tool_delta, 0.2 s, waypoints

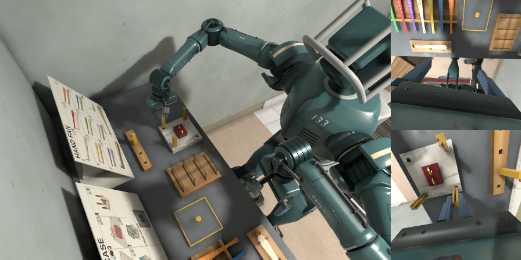R -103 882 714, -1 100 0, -87 -1 -50, 14. L 231 698 302, 0 100 0, -32 0 95, 110. Base. Camera 1768, 3 81 59, 100 -4 0

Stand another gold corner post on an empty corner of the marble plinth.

R501502506501499500495
